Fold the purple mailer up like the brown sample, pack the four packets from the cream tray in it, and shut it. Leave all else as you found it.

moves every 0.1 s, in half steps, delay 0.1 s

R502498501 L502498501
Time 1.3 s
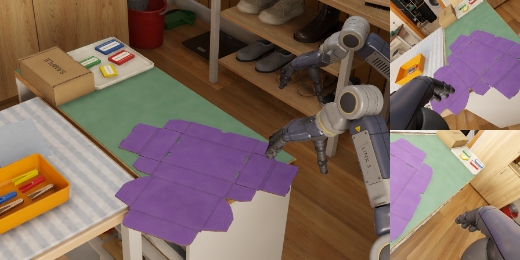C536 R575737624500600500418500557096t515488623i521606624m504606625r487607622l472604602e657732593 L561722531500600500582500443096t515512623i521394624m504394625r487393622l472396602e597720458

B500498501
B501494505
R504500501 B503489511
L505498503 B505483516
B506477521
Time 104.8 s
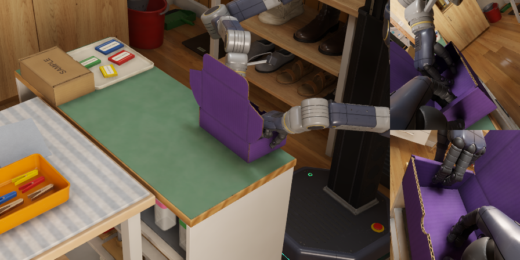C536 R533771632500600500491500400021t515528624i524564625m506565625r490540566l478539559e520740732 L555766604489599513560517422007t515459624i524437626m506437625r489457556l478458551e645742588

Ri501501500 L502492501t500504500i500496500m500496500r500501500
Lt500514500i500491500m500491500r500501502l500501503
Li500494500m500494500r500503504
Ri500501500 Lt500510500i500498500m500498500r500501503l501502506
Li500502500m500502500r500502505l500501503
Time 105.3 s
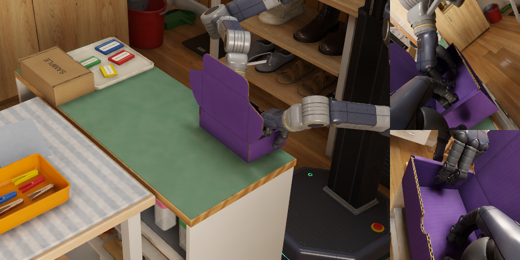C536 R533771632500600500491500400021t515528624i524564625m506565625r490540566l478539559e520740732 L555764604489598514560517422027t515471625i524429626m506429625r490458559l478459553e645741588

Rt502506499 Lr500501505l500500503
Lt500501500l500500502
hold
Lr500500502l501500501
Ri499500500 Ll501500501
hold
Lt500495500i500505500m500505500l500501501
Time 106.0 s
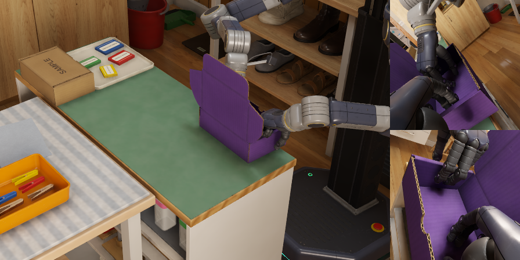C536 R533771632500600500491500400022t515529624i524565625m506565625r490540566l478539559e520740732 L555764604489598514561517422030t515476624i524431625m506431625r490460566l479460558e645741588

hold
Lt500495500i500506500m500505500
Rt502506499 Lt500495500i500506500m500505500
Ri500500501 Lt500496500i500506500m500505500
Lt500496500i500501500m500501500
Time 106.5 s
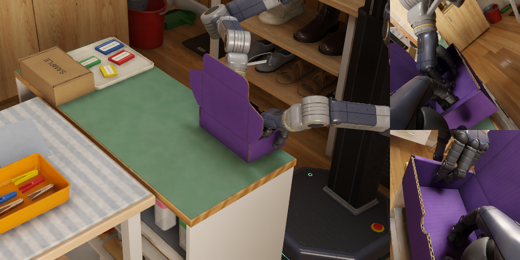C536 R533771632500600500492500400021t515529624i523565625m506565625r490540566l478539559e520740732 L555764604489598514560517422017t515469625i524437626m506437626r490460566l478461559e645741588

Lt500495500
Ri501501500 Lt500495500i500499499
Lt500495500
Rt500503500 Lt500495500
Lt500495500
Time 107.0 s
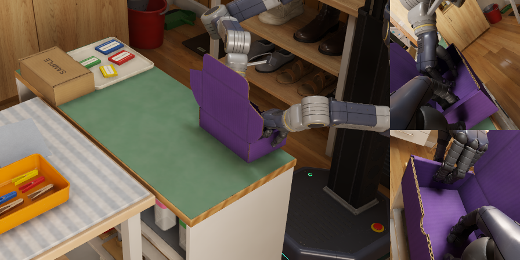C536 R533771631500600499491499400016t517533623i523563625m506565625r490540566l478539559e520740732 L555764604489598514560517422010t515462625i524436625m506437626r490460566l478461559e645741588

Rt499500501i501503501 Lt500495500
Rt499499501 Lt500494497i499504499m500505498r500500499
Rt499498501 Lt501486493i498509497m500509496r500500497l501499498
Rt499497501 Lt503478489i498513496m500514494
Rt498496501 Lr500500497l501499497
